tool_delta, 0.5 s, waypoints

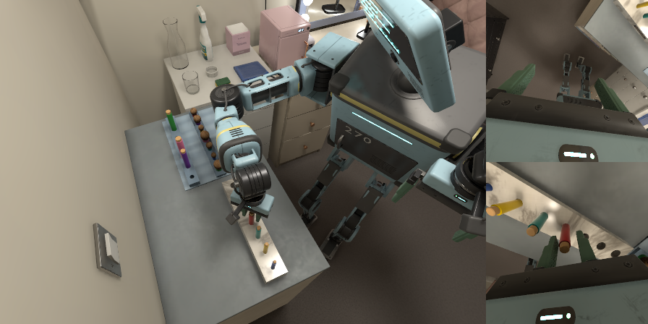R 18 726 315, 0 100 0, -91 0 41, 34. L 361 475 203, 0 100 0, -73 0 69, 110. Base. Camera 818, -1 82 58, 100 1 0

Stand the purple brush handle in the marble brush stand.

R500501459 L500500500 B500500500
